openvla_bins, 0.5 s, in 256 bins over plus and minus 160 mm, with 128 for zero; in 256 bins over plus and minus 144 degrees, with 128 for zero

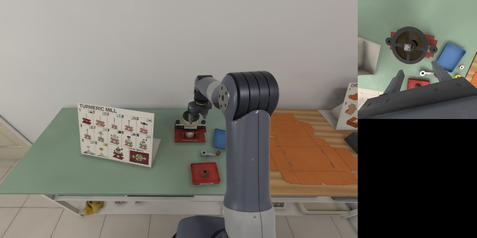R 98 0 811, -3 65 75, 89 -32 32, 74. Base. Camera 781, 0 -70 -71

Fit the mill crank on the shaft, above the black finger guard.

155 214 145 131 99 103 125 128 128 128
